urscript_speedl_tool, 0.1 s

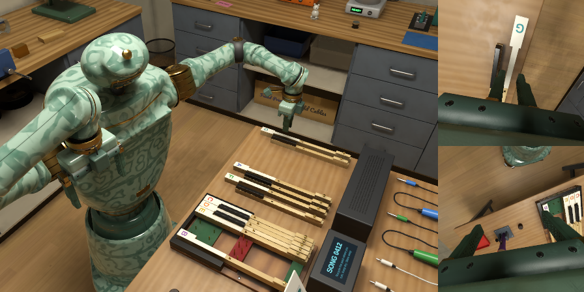R -265 601 552, 0 100 0, 64 0 77, 110. L 244 840 1061, 0 100 -1, 50 1 87, 22. Base. Camera 1707, 0 66 75, 100 1 0

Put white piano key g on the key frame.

speedl(in_tool([0.000, 0.000, 0.000, 0.00, 0.00, 0.00]), a=5) # right
rq_move(0) # right
speedl(in_tool([0.014, -0.002, 0.089, 0.00, 0.00, 0.00]), a=5) # left
rq_move(203) # left
set_base([0.000, 0.000, 0.00])
